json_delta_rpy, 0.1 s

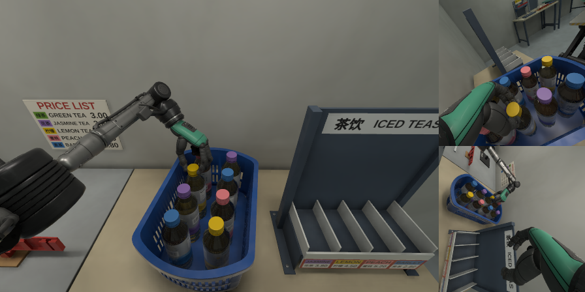R 360 -320 504, 31 -28 -91, 65 76 -1, 46, tips 15 16 125, 24 77 125, 6 78 125, -10 40 66, -22 39 60. L 566 75 212, -25 4 -97, 18 98 0, 24, tips 15 -27 124, 23 -67 125, 5 -66 125, -10 -40 63, -21 -39 57. Base. Head 0 28. Camera 149 0 588, 81 0 -58, 0 -100 0

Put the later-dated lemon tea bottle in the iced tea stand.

{"left": {"grip": 0.09}}
